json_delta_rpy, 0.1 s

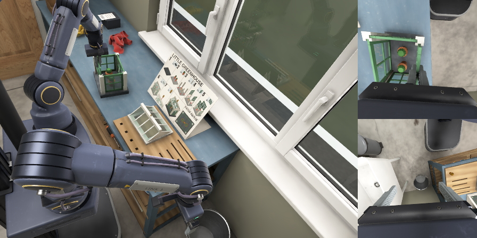R 361 -391 1106, 0 0 -100, 0 100 0, 110. L 327 559 940, 0 0 -100, -100 4 0, 5. Base. Camera 141 -576 1845, 38 53 -76, 90 -42 16

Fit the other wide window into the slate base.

{"left": {"position": {"x": 0.0, "y": 0.3, "z": -13.9}, "grip": 0.00}}
